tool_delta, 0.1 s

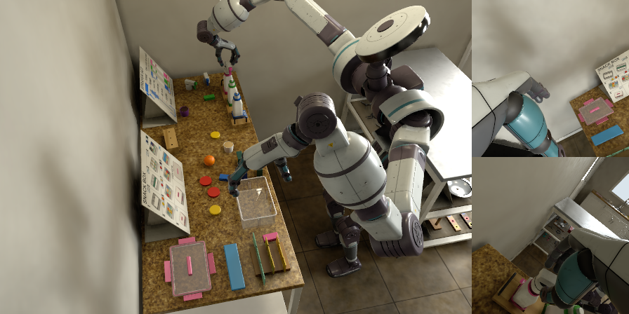R -81 1167 1817, 0 100 1, 94 0 34, 38, tips 21 29 153, 34 87 155, 9 88 155. L 45 764 624, 0 100 0, 98 0 21, 119, tips 21 14 152, 30 -130 154, 6 -130 154. Base. Camera 1398, -2 73 68, 100 3 0

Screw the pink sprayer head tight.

R500500500500500500492t500505500i500495500m500495500 L500500500 B500500500
